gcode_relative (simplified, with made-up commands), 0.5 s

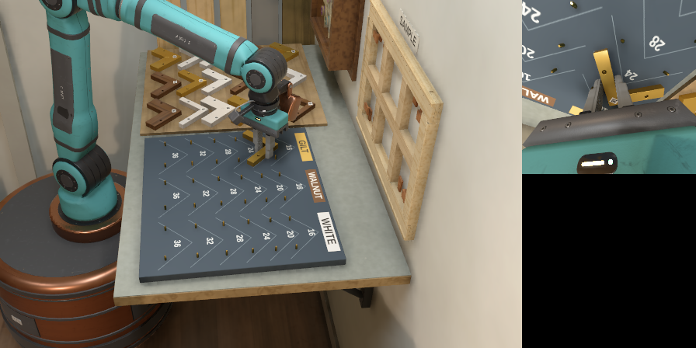R 544 -398 33, 0 0 -100, -63 78 0, 23. Camera 254 -1600 946, 18 76 -62, 97 -23 0

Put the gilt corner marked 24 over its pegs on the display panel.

G91 G1 X-1.9 Y5.1 Z30.9
